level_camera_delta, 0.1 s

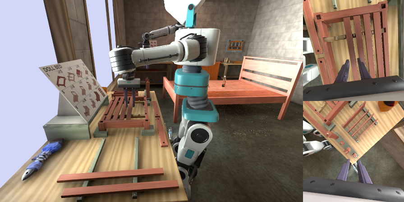R -46 172 1315, 0 100 0, -66 0 75, 30. L -132 342 818, -1 100 -1, -100 -1 -6, 32. Base. Camera 425, 0 36 93, 100 -1 0

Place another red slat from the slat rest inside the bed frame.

R500500500 L500491496500498500506 B500500500
